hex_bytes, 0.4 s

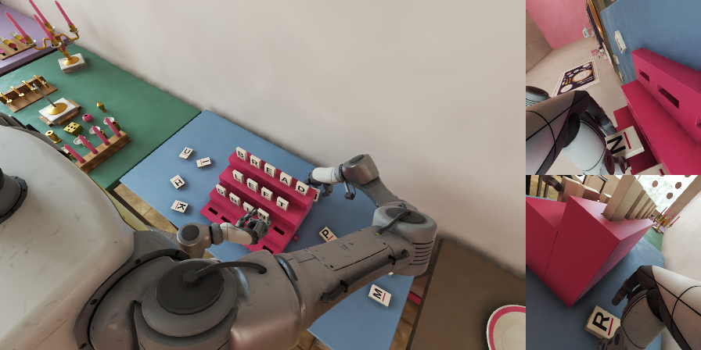R 193 815 458, -2 100 0, -91 -2 42, 36, tips 13 15 134, 16 86 136, 7 47 80, -11 43 71. L -15 736 316, 58 25 78, -81 5 58, 23, tips 14 -23 134, 16 -75 135, 7 -48 68, -11 -46 60. Base. Camera 852, -1 83 55, 100 2 0

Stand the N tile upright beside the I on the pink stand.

800800800800800800A6E80080080080080080080080080080080080089D80D8338037E97FEEE3800800800800800800800800800800800800800800800
